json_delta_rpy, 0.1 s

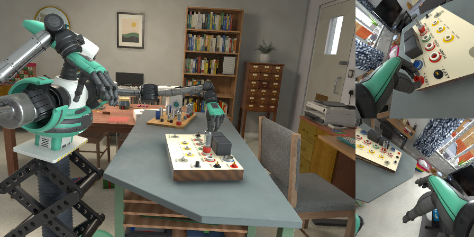R 341 -327 290, 1 0 -100, 100 0 1, 96, tips 15 -12 123, 21 106 124, 4 106 125, -13 107 122, -28 104 102. L 681 199 77, -1 -2 -100, -43 90 -1, 13, tips 18 -31 125, 24 -59 125, 5 -58 124, -10 -43 56, -22 -42 51. Base. Camera 683 -1038 433, -13 96 -24, 99 15 5

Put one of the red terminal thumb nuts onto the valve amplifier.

{"left": {"rotation": {"roll": 0.0, "pitch": 0.1, "yaw": 1.4}, "grip": 0.16, "thumb": {"thumb_x": 0.0, "thumb_y": 1.1, "thumb_z": -0.3}, "index": {"index_x": 0.1, "index_y": -1.8, "index_z": 0.1}, "middle": {"middle_x": 0.0, "middle_y": -1.4, "middle_z": 0.0}}}
